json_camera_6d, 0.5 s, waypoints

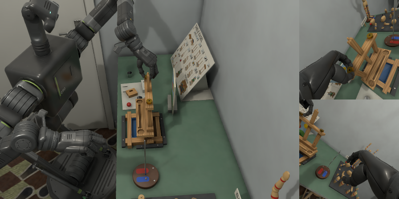R -182 170 838, 42 60 68, 89 -40 -20, 46, tips 15 16 124, 24 77 125, 6 77 125, -10 40 66, -21 39 59. L -12 -107 1140, 1 70 71, -89 -32 32, 17, tips 16 -31 124, 23 -62 125, 7 -64 125, -10 -42 56, -22 -42 51. Base. Camera 1021, 0 -71 -71
{"right": {"position": [-0.182, 0.170, 0.838], "rotation": [-0.154, -0.695, 0.703, 0.893, -0.402, -0.201], "gripper": 0.046, "thumb": [0.015, 0.016, 0.124], "index": [0.024, 0.077, 0.125], "middle": [0.006, 0.077, 0.125], "ring": [-0.010, 0.040, 0.066], "little": [-0.021, 0.039, 0.059]}, "left": {"position": [-0.012, -0.107, 1.140], "rotation": [-0.452, 0.638, -0.623, -0.892, -0.316, 0.324], "gripper": 0.017, "thumb": [0.016, -0.031, 0.124], "index": [0.023, -0.062, 0.125], "middle": [0.007, -0.064, 0.125], "ring": [-0.010, -0.042, 0.056], "little": [-0.022, -0.042, 0.051]}, "base": [0.000, 0.000, 0.000]}

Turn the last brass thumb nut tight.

{"right": {"position": [-0.182, 0.170, 0.837], "rotation": [-0.154, -0.695, 0.703, 0.894, -0.401, -0.201], "gripper": 0.046, "thumb": [0.015, 0.016, 0.124], "index": [0.024, 0.077, 0.125], "middle": [0.006, 0.077, 0.125], "ring": [-0.010, 0.040, 0.066], "little": [-0.021, 0.039, 0.059]}, "left": {"position": [-0.011, -0.109, 1.141], "rotation": [-0.990, 0.107, -0.092, -0.141, -0.701, 0.699], "gripper": 0.002, "thumb": [0.014, -0.042, 0.120], "index": [0.023, -0.058, 0.124], "middle": [0.006, -0.056, 0.122], "ring": [-0.010, -0.043, 0.056], "little": [-0.022, -0.042, 0.051]}, "base": [0.000, 0.000, 0.000]}
